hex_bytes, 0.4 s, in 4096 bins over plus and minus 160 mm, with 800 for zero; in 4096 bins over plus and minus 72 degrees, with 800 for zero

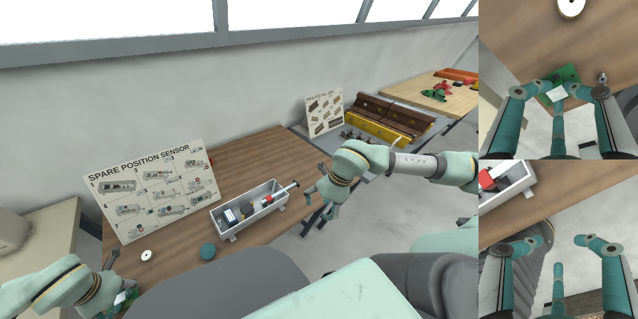R 291 513 298, 0 100 0, 91 0 -41, 57, tips 0 -36 147, 32 18 147, -32 18 147. L -354 627 61, 0 100 0, 86 0 51, 22, tips 0 18 146, 16 -9 146, -18 -10 146. Base. Head -20 43. Camera 671, 0 69 72, 100 0 0

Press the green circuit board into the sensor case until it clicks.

8027FD80480080080099880080080080080080080080080088FCAF66A800800800F3B800800800800800800800800800800800800800800
